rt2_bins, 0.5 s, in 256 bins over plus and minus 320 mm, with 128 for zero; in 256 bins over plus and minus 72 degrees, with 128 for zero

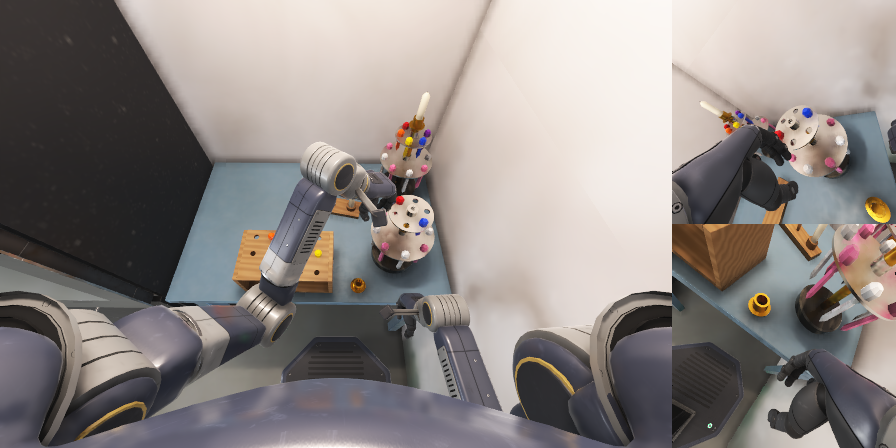R 213 -190 63, -42 1 -91, 91 0 -42, 41, tips 15 19 124, 24 75 126, 7 74 125, -10 40 66, -22 39 60. L 427 -92 296, 2 0 -100, -56 83 -1, 29, tips 15 -24 125, 23 -69 125, 6 -69 125, -10 -40 65, -21 -39 59. Base. Head 0 59. Camera 100 0 786, 52 0 -86, 0 -100 0

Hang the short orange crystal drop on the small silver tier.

0 128 128 128 128 128 128 147 128 128 128 128 128 128 128 128 128 128 128 128 128 128 128 133 178 109 128 128 134 177 128 128 128 128 128 128 128 128 128 128 128 128 128 128 128 128 128 128 128 128
